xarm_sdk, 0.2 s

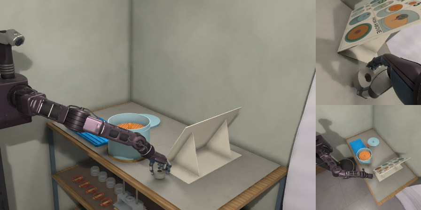R 465 -618 48, 5 -3 -100, 89 -46 6, 49, tips 13 8 104, 21 69 105, 5 70 105, -8 33 49, -18 33 44. Base. Camera -402 -1546 835, 63 70 -34, 75 -66 4
arm.set_servo_cartesian([465.0, -618.2, 47.6, 176.8, 0.3, 62.5])
arm.set_gripper_position(512)
arm.move_thumb(12.7, 8.5, 104.4)
arm.move_index(20.5, 69.1, 105.4)
arm.move_middle(4.8, 70.1, 104.9)
arm.move_ring(-8.1, 33.4, 49.4)
arm.move_little(-17.8, 32.9, 44.2)
base.move(0.0, 0.0, 0.0)

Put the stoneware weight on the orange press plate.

arm.set_servo_cartesian([471.6, -595.9, 90.7, 176.9, 0.3, 63.6])
arm.set_gripper_position(359)
arm.move_thumb(14.6, 33.6, 99.6)
arm.move_index(19.1, 55.3, 103.5)
arm.move_middle(4.8, 57.5, 102.2)
arm.move_ring(-8.1, 33.9, 48.6)
arm.move_little(-17.8, 34.0, 43.5)
